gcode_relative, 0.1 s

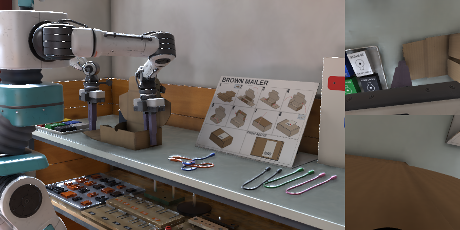R 494 -106 21, 0 -8 -100, 3 -100 8, 13. L 468 255 27, 0 1 -100, 3 -100 -1, 0. Base. Camera -577 -1350 393, 68 72 -16, 72 -69 0

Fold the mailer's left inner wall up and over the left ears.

T1 G91 G1 X0.0 Y0.0 Z0.0 A0.0 B0.0 C0.0 S8.2
T2 G91 G1 X-0.4 Y-0.5 Z0.3 A-3.0 B-0.2 C0.1 S0.0
